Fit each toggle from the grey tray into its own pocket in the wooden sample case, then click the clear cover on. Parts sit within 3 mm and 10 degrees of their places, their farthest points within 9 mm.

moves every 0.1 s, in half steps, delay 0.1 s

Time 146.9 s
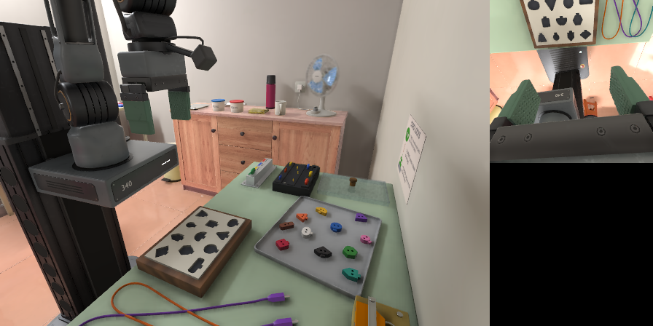C523 R466524353500600499467499406094e406446406

hold
B505500500
B518500500
B534500500
B544500501
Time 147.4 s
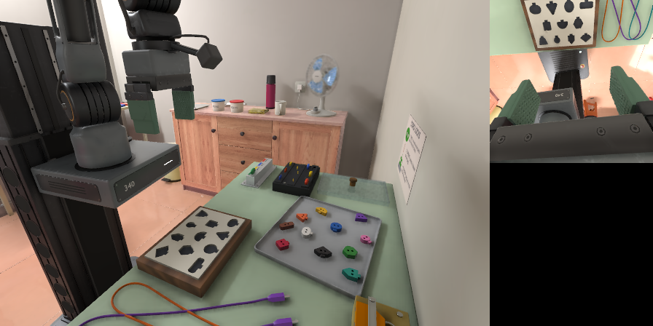C523 R470523351501600499467499406094e409446405

B545500501
B536500501
B520500500
hold
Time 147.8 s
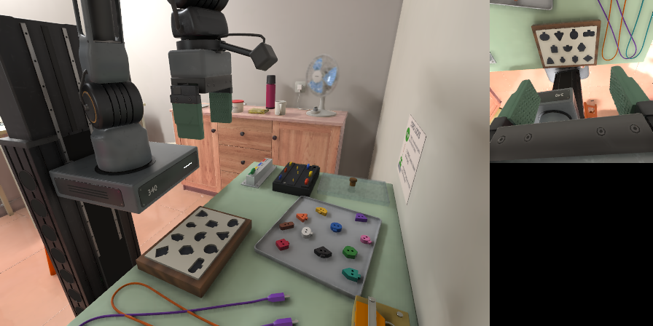C523 R487524345500600499467499405094e425446399

hold
hold
hold
hold
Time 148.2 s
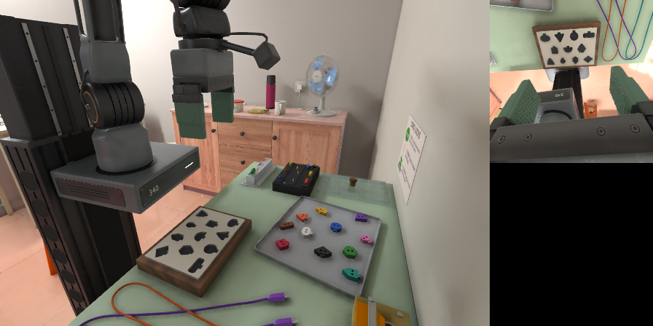C523 R487524345500600499467499405094e427446398

hold
R500498500
Re497510503
Re494522505
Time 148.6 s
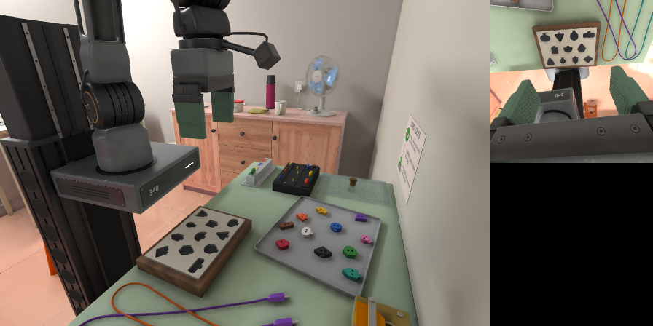C523 R486524345500600499467499405094e427446398

Re494530505
Re494530505
R500500500e495526504
R500502500e497518503
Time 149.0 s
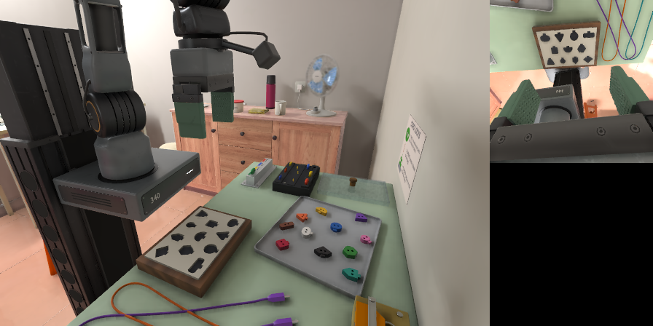C523 R486524345500600499467499406094e425451400

hold
hold
R502500499500500500460
R504504499500500500460
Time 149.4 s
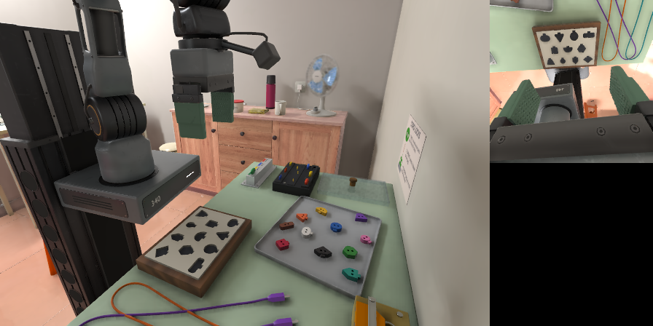C523 R486524345500600499467499406094e425453400

R511510501500500500460
R527526501
R547544502500498500500
R568566503500498500460
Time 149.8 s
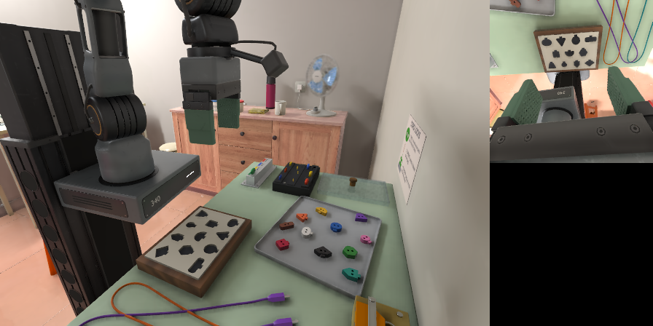C523 R491527346500600499467499405083e427454398

R584580502500498500460
R595590503500498500467
R600594504502496499500
R602596502
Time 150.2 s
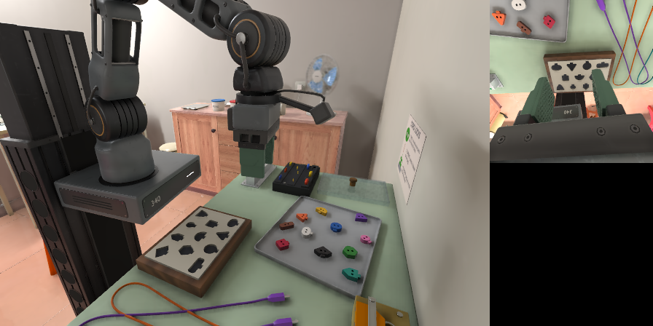C523 R509545346500600500469500405047e442459390

R601596501499498498500
R598596503499498498500
R592596503
R575592502500498500500
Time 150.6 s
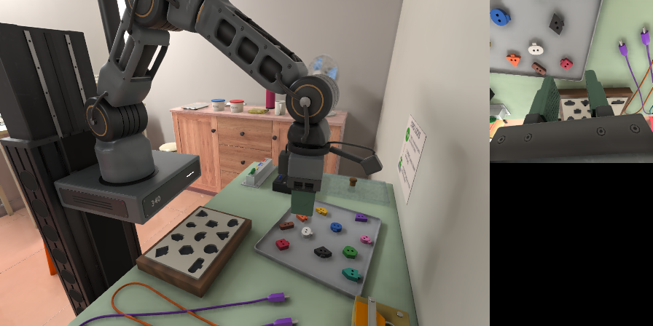C523 R530565347500600500471500404037e462472383

R557586502
R534570500500498497500
R517552499
R506530498
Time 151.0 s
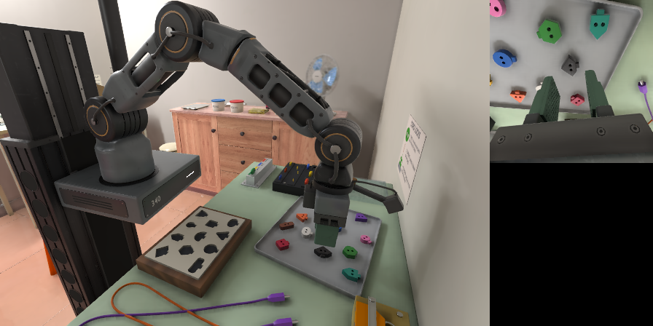C523 R540582347500600500472500404037e475487379

R503514500
R500504500
hold
hold
R500500500
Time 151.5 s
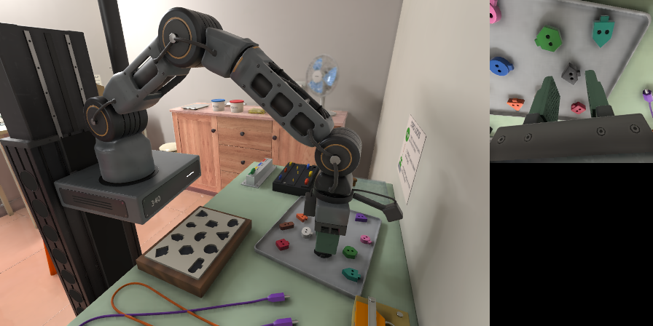C523 R541585347500600500472500404037e476489378

R500502500
R498510501
R497518503498502501500
R497524503
R500524503500502500500
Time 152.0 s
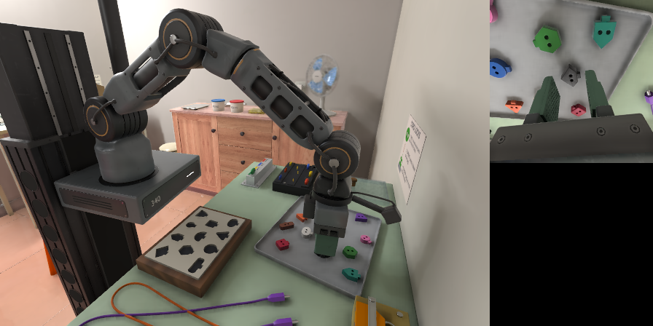C523 R540587347500600500472500404037e477490378

R500520500
R500514500
R500508500
R500502500
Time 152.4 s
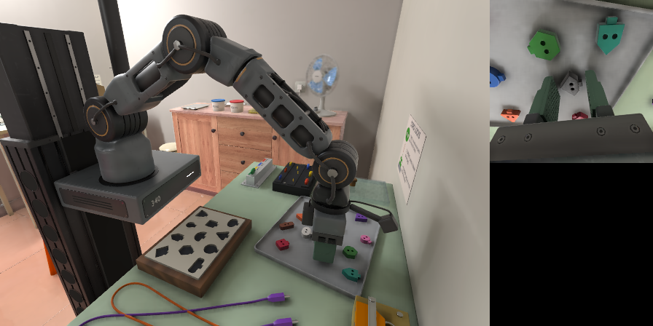C523 R540591348500600500471500404037e478492378

hold
R500498500500500500463
hold
hold
hold
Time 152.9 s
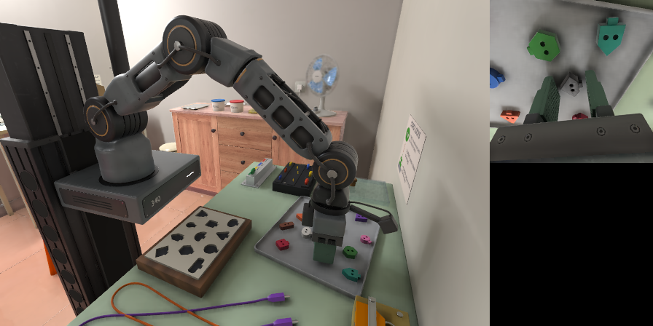C523 R540591348500600500471500404037e478492378

hold
hold
hold
hold
R497492500500498500500
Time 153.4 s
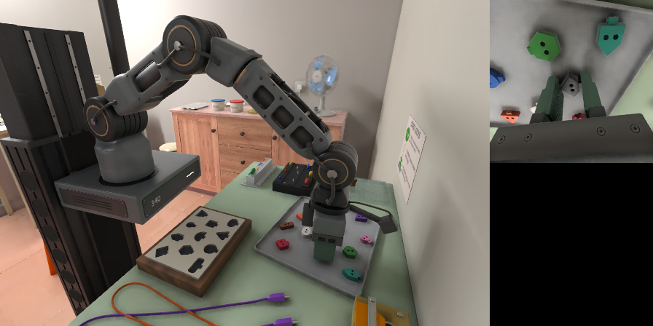C523 R540591348500600500471500404026e478492378

R490480501500496500500
R470466499500486500500
R448458497500474500500
R421458497500460500500
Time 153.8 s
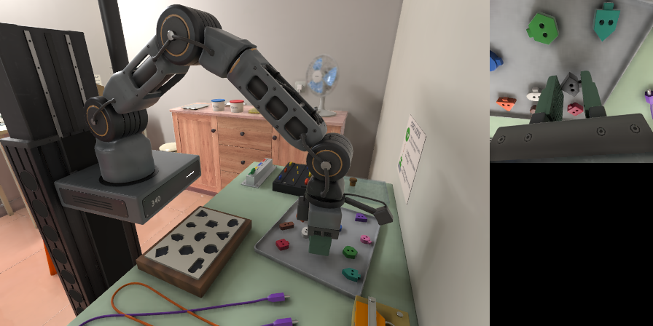C523 R536586348500600500478500402026e476488378

R400464496501450502500
R388476495501446502500
R385488495501444502500
R384498496500442500500
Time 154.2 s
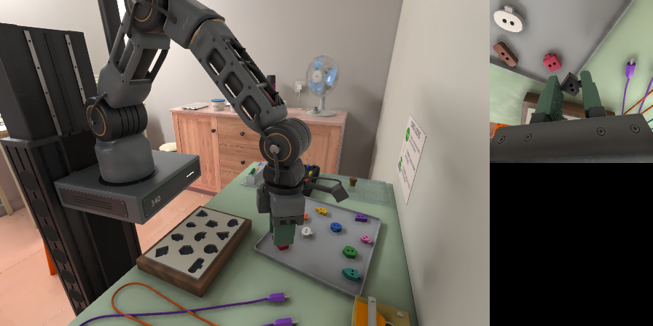C523 R515580347500600500514500401026e463474379

R384500496500442500500
R384500496498444501500
R385500495500444503500
R385500495501442502500
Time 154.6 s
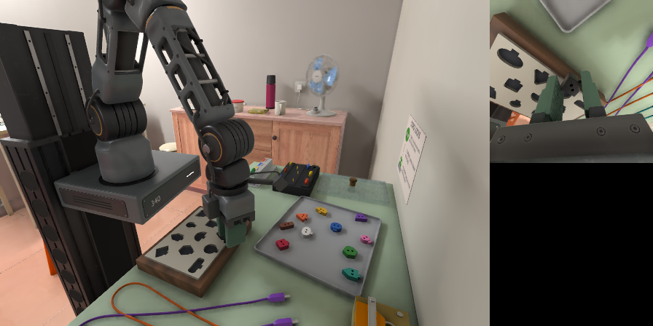C523 R490580346500600499553499415026e450465380

R387500494500442500500
R391500496500446500500
R402500497498452501500
R426500497500464503500
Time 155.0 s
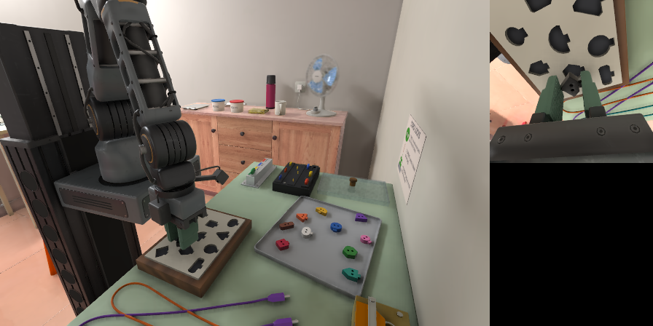C523 R467580345501600500583499443026e438460381

R455502496501476502500
R479506497500488500500
R493508498
R499508498
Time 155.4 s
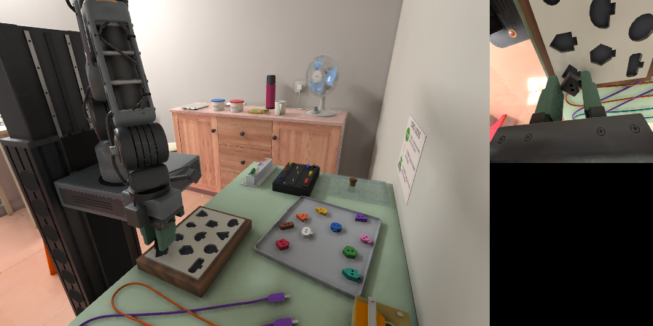C523 R458580344500600500590500457026e433459382

R500508500
hold
R500502500
hold
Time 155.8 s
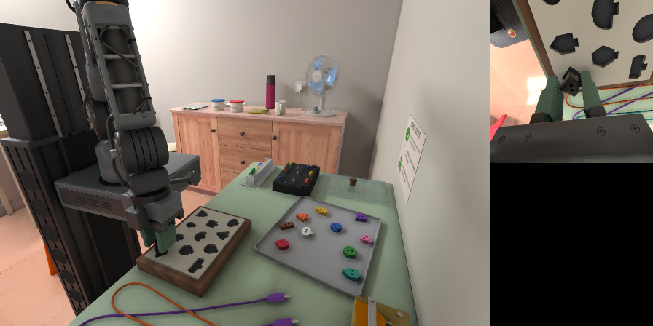C523 R458582344500600499590500457026e434459381

hold
R500504500
R500510497
R500516497
R499516498
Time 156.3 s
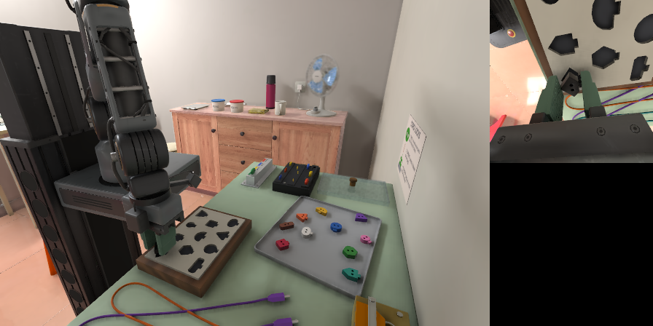C523 R458583344500600499590500457026e435460380

R500514500
R500508500
R500504500
hold
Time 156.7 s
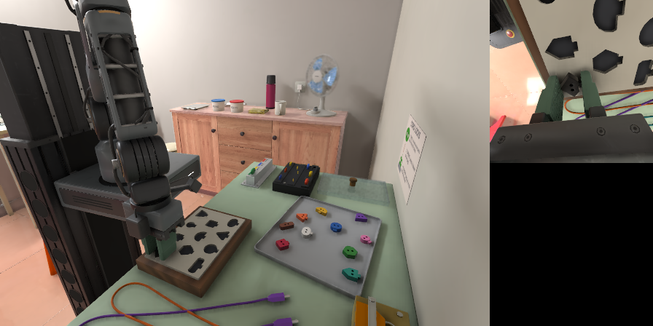C523 R458586344500600499590500457026e436461377

hold
hold
R500500500500500500510
R500500500500500500506
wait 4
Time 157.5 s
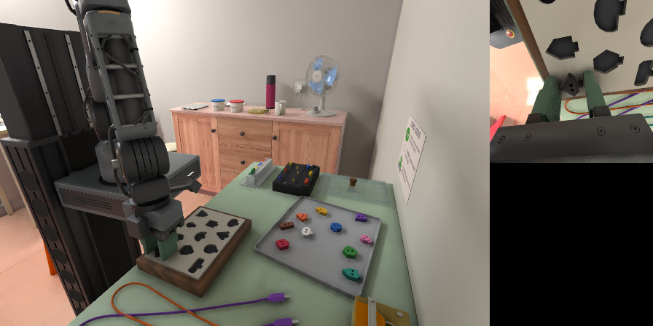C523 R458586344500600499590500457036e436461377

hold
hold
hold
hold
hold
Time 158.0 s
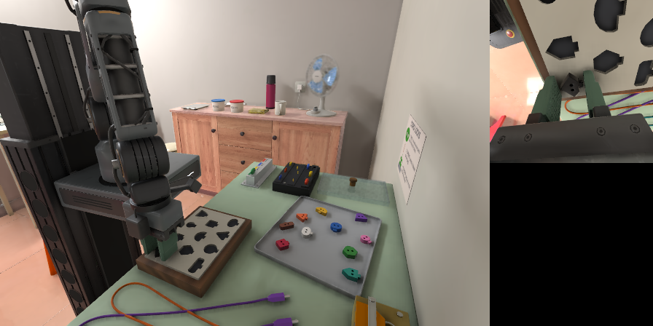C523 R458586344500600499590500457032e436461377

hold
R502492499
R506484500
R517474504
R535470510
R560476515500498500500
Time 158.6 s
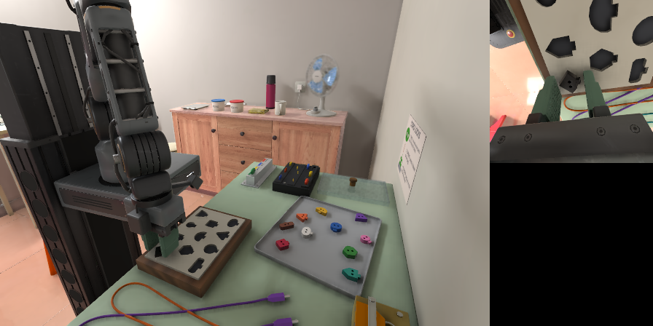C523 R459583344500600499590500457032e435460380

R583484521
R602492524
R609496526500498500500
R611500526
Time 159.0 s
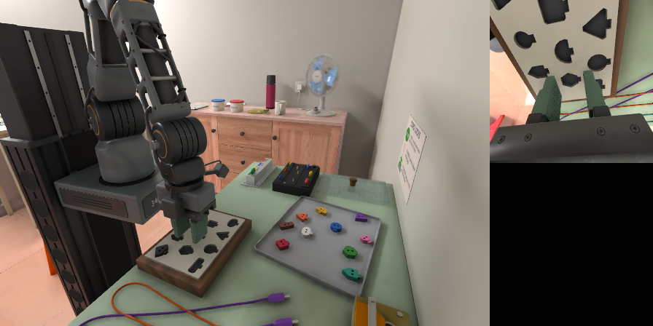C523 R476579348500600499590500457032e441460383

R613502527
R613502527502498499500
R613500527
R613500527
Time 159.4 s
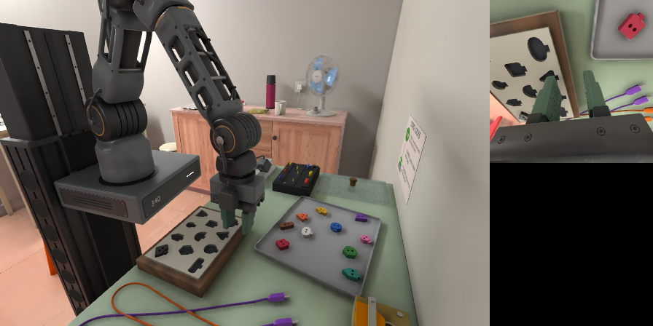C523 R499579354500600499591500459032e453465384

R611502526
R607506524500498500500
R599510523
R578518520500498497500
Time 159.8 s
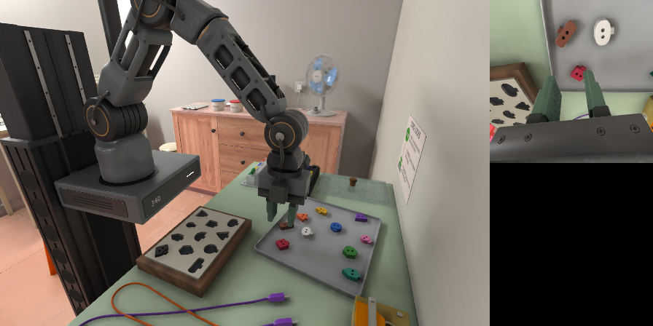C523 R523579360499600500591500459032e465473386

R556524513
R531524505
R514518501
R504508502
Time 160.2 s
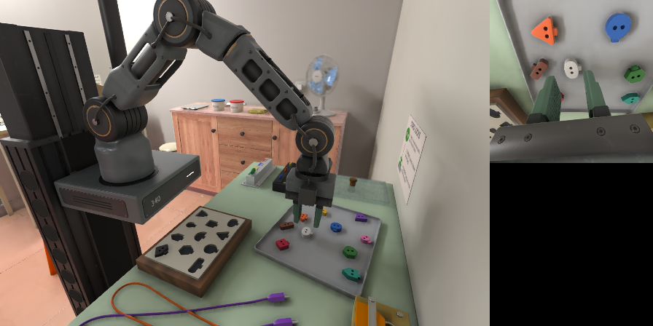C523 R535583363500600500592500460032e473481386

R500504500500500500500
hold
hold
R500508500
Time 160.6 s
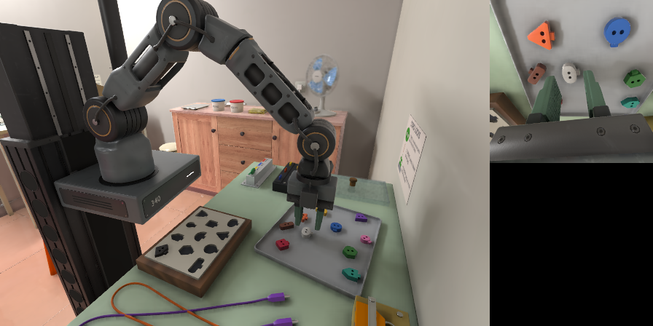C523 R536584363500600500592500460032e474482386

R500518500
R500526500
R499528498
R499522498
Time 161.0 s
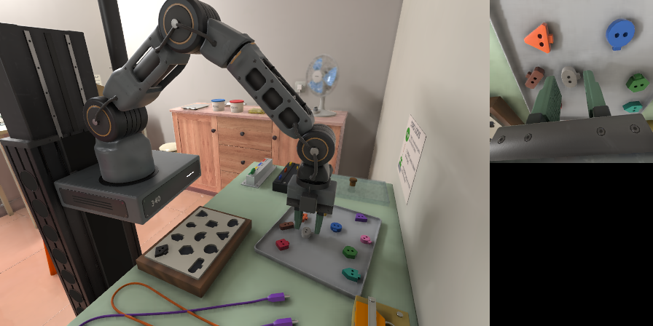C523 R536588363500600500592500460032e475483386

R500514500
R500508500
hold
R500500500
